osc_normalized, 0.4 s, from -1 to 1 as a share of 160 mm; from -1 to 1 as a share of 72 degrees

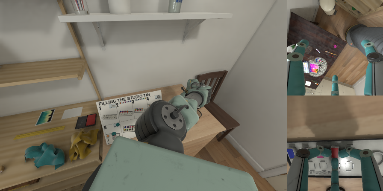R -135 -789 11, 9 -7 -99, -99 10 -9, 16, tips 0 -19 133, 14 10 132, -11 6 131. L 398 392 465, 0 0 -100, 0 -100 0, 142, tips 0 82 147, 71 -41 147, -71 -41 147. Base. Head -74 42. Camera 44 -78 683, 20 -72 -67, -96 -27 0

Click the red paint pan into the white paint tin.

[-0.001, -0.011, 0.086, 0.000, 0.000, 0.000, 0.83, 0.000, -0.014, 0.008, 0.018, 0.017, 0.014, -0.019, 0.012, 0.016, -0.003, -0.021, 0.007, 0.002, 0.000, 0.000, -1.00, 0.000, 0.000, 0.000, 0.000, 0.000, 0.000, 0.000, 0.000, 0.000, 0.000, 0.000, 0.000, 0.000, 0.000]
